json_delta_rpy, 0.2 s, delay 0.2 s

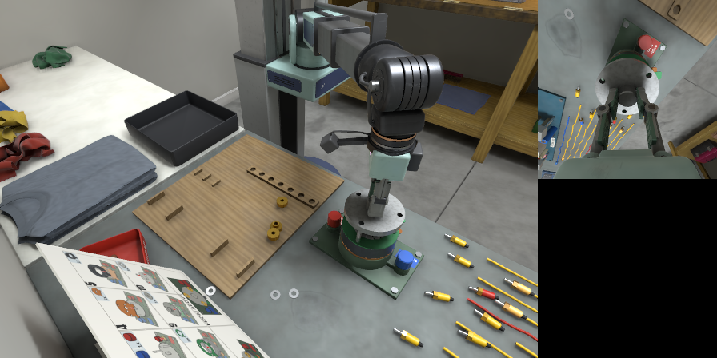R 620 -576 154, 0 0 -100, -50 87 0, 29. Camera 762 -977 581, -53 51 -68, 73 68 -6

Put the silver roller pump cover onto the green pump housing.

{"arm": {"position": {"x": 0.0, "y": 1.1, "z": -5.8}, "grip": 0.21}}
